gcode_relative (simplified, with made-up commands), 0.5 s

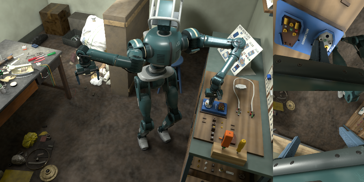R 163 -571 345, 0 0 -100, 0 100 0, 110. L 403 228 72, 1 0 -100, -47 -88 -1, 2. Base. Camera 1252 -660 1253, -68 25 -69, 35 94 0

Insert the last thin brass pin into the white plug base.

T2 G91 G1 X0.1 Y-0.1 Z5.6 A0.2 B-0.1 C0.0 S13.2
